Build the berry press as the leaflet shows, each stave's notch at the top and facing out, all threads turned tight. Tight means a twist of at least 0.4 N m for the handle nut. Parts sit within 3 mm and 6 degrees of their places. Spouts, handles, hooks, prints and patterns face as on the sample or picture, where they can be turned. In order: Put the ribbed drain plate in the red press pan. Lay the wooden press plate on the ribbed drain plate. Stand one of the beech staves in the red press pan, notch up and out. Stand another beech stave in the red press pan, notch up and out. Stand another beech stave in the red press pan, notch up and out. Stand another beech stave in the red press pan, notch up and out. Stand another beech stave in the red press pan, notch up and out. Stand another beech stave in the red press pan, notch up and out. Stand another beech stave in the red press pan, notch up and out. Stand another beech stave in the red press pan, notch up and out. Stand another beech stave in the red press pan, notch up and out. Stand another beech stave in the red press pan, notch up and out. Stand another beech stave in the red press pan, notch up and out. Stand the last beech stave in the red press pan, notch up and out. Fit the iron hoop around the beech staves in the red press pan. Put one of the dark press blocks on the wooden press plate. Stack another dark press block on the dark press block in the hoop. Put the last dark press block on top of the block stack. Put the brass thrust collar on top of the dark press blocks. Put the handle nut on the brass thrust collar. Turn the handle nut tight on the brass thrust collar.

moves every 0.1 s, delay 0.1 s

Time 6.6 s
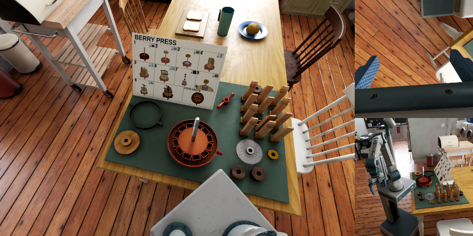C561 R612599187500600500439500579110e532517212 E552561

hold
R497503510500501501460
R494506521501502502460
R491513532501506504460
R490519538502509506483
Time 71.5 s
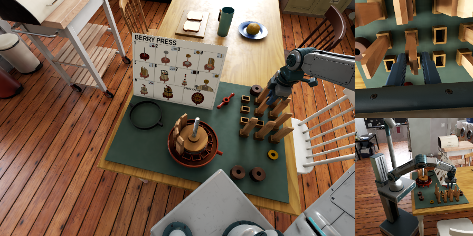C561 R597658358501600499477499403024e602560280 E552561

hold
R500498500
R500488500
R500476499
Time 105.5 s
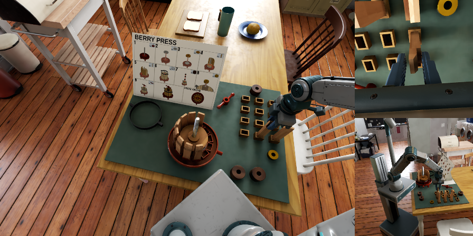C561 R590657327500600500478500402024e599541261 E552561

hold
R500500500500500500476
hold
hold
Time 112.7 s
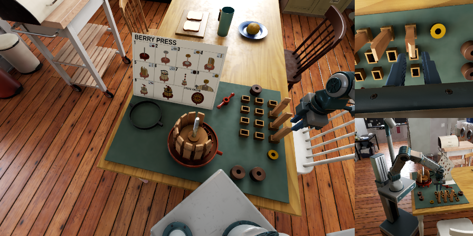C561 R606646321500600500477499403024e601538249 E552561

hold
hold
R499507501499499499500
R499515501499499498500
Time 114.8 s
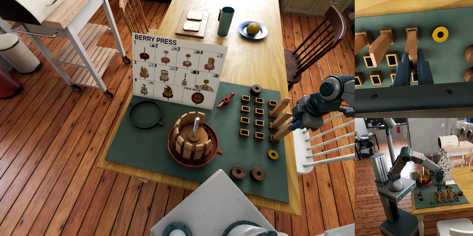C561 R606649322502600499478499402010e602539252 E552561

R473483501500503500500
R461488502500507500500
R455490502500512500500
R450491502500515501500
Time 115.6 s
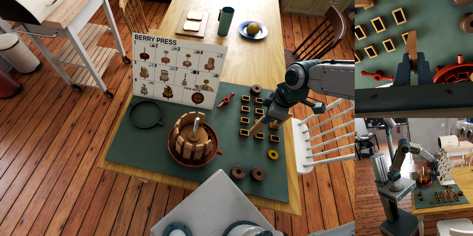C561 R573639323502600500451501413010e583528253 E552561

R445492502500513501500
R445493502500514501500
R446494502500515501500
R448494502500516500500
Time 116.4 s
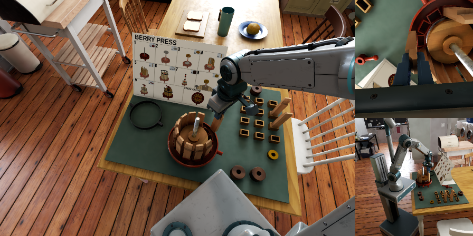C561 R531634325502600500422502438010e563524261 E552561

R487507500
R496506500
hold
R500500500
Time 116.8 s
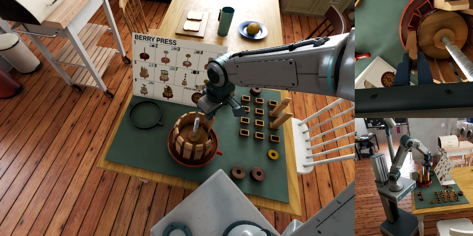C561 R526636326502600500421502439010e561526265 E552561

hold
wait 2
R500502501
R500505501
R500508501
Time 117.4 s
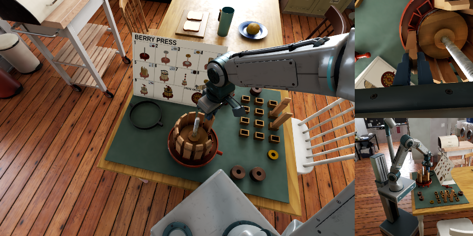C560 R526636326502600500421502439010e561526265 E552561

R501510500
R501515500
R500519500
R500517500
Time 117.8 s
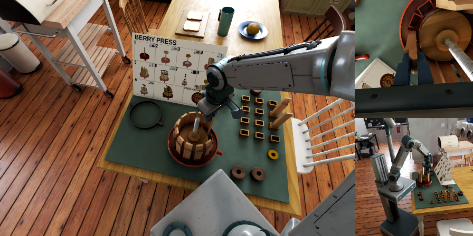C560 R526641326502600500421502439010e562527268 E552561

R500511500
R500505500
hold
hold
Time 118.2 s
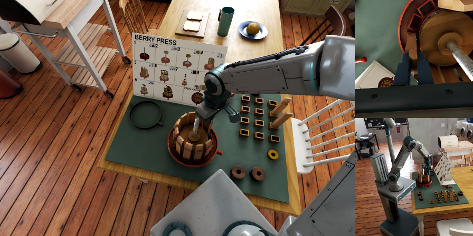C560 R526645326502600501421502438010e561529271 E552561

R501502500500500501514
hold
hold
hold
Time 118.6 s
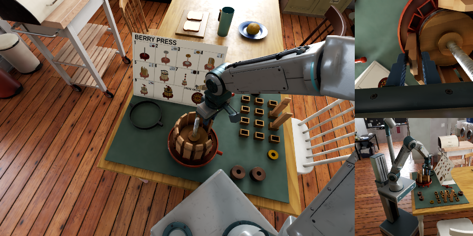C561 R526646326502600500421502439024e562529271 E552561

R500495499
R500483499
R506474501500498500500
R518472503501496500500
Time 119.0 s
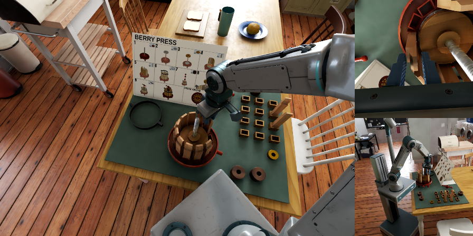C561 R526641326502600500421502438024e562528269 E552561

R532480505500492500500e515495483
R544489506500489500500e522499487
R551497508500486500500
R554502508500485501500
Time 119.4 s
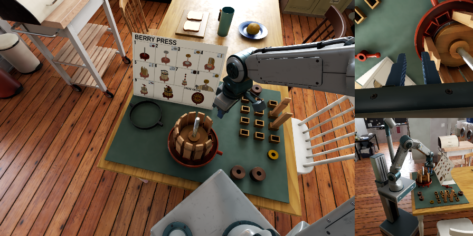C561 R540634328502600501429502429024e567526262 E552561

R555505508500486500500
R555507508500487500500
R554508508500488500500
R555508508500489500500
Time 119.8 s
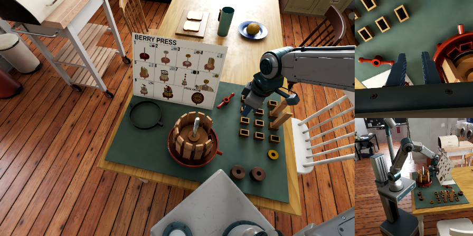C561 R562636331501600500445501417024e578529260 E552561

R555508508500489500500
R554509507500488500500
R554509507500487500500
R554509508501486500500
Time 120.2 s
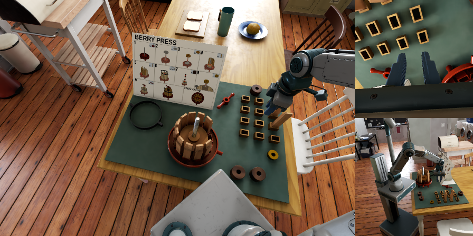C561 R584640334500600500460500409024e590535260 E552561

R552509508501487500500
R549510507501490500500
R540511505500493500500
R527511503
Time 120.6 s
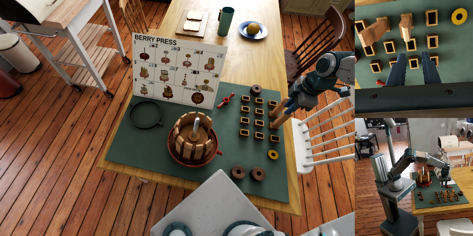C561 R605644337499600500475500403024e602543260 E552561

R514508502e509509501
Re505504500
hold
hold
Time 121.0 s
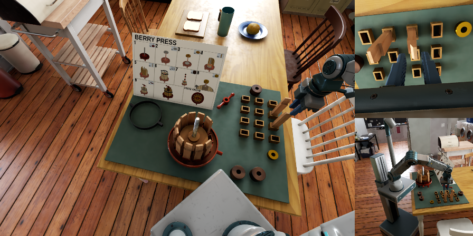C561 R610647338500600500477500403024e606547261 E552561

hold
R499508500500500499500
R499515500500500498500
R499521500
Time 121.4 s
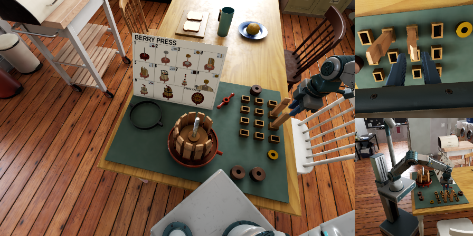C560 R610649338500600500477500403024e606547261 E552561

R500521500500500499500
R500519499
R500514500
R500507500
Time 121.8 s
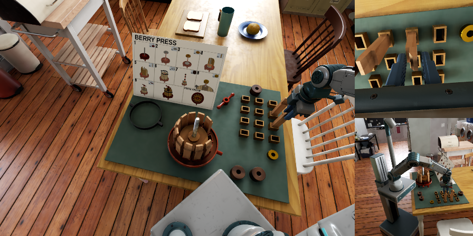C561 R610657338502600500477500403024e607550264 E552561

hold
hold
R500500500500500500476
hold
hold
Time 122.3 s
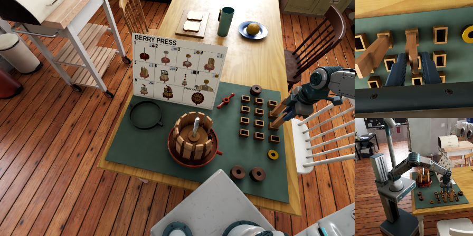C561 R610658338502600500477500403022e608551265 E552561

hold
R500498499
R500488499
R499476500
R498469500
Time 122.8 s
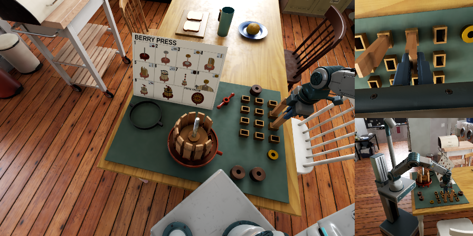C561 R610656338502600500477500403010e607550264 E552561

R495469498500501500500
R483476496500502500500
R471484492499504500500
R467490492499509500500
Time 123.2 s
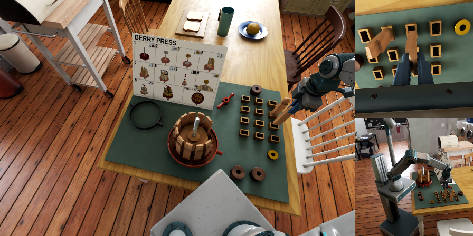C561 R607645337502600500475500403010e603544260 E552561

R470493493500514500500
R470495493500518500500e482486497
R467494491500520500500
R462494490500521500500
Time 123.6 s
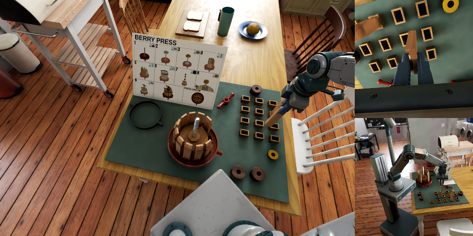C561 R594641334502600500459501409010e595537259 E552561

R459493490500521500500
R455494489500520500500
R453494488500520501500
R451494487500520501500
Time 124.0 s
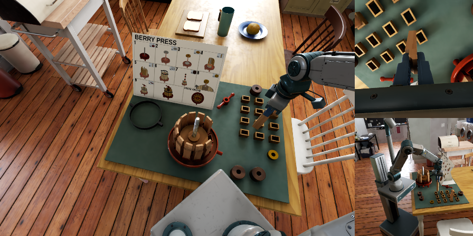C561 R578639330503600500434502425010e584530258 E552561

R451493487500521500500
R452494488500521500500
R455494488500521500500
R459495489500520501500
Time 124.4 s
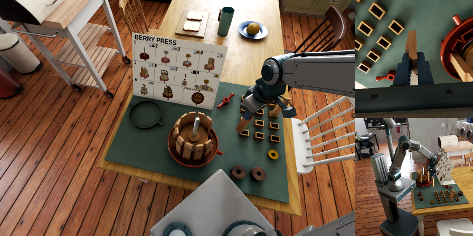C561 R558636325503600500415502447010e571525257 E552561

R463496490500520501500
R468496492500520500500
R471497492500518500500
R469497492500512500500
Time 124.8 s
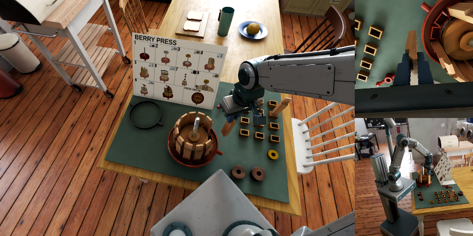C561 R543635321502600500404502474010e562522255 E552561

R467499491500507500500
R474503494500503500500
R485507496
R495507498500501501500
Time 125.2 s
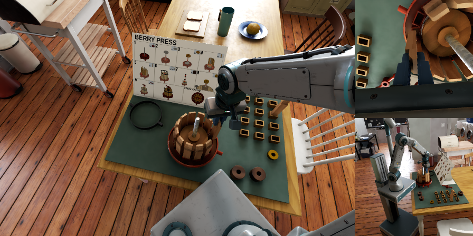C560 R531634318503600500401503486010e557521255 E552561

hold
R500500500500500500500
hold
hold
R501502500
